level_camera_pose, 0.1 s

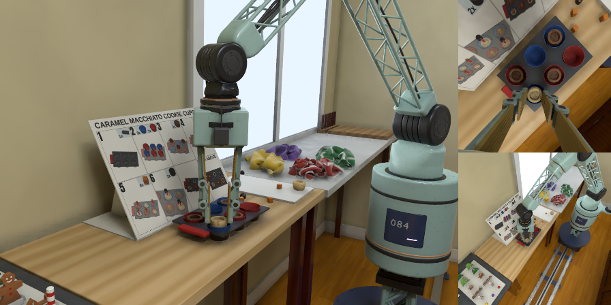R -17 333 870, 0 100 0, 100 0 7, 39. Base. Camera 397, 0 21 98, 100 -2 0
R496583467500600500600500507039 B500500500

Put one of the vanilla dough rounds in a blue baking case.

R496584467500600500600500507054
